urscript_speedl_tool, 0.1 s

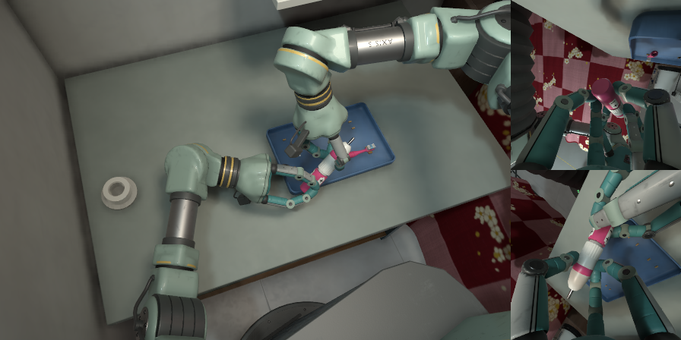R 168 664 350, 33 92 -20, -42 33 85, 15, tips 0 -36 146, 5 2 146, -5 2 146. L 136 693 288, 98 19 -9, -5 62 78, 15, tips 0 35 146, 5 -2 145, -5 -2 145. Camera 1616, 3 91 42, 100 -4 0

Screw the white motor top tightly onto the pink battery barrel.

speedl(in_tool([0.000, 0.000, 0.000, 0.00, 0.00, 0.00]), a=5) # right
rq_move(228) # right
set_thumb([0.000, -0.140, 0.050]) # right
set_index([0.150, 0.090, 0.140]) # right
set_middle([-0.150, 0.080, 0.140]) # right
speedl(in_tool([0.000, 0.000, 0.000, 0.00, 0.00, 0.00]), a=5) # left
rq_move(207) # left
set_thumb([0.000, 0.000, 0.000]) # left
set_index([0.000, 0.000, 0.000]) # left
set_middle([0.000, 0.000, 0.000]) # left
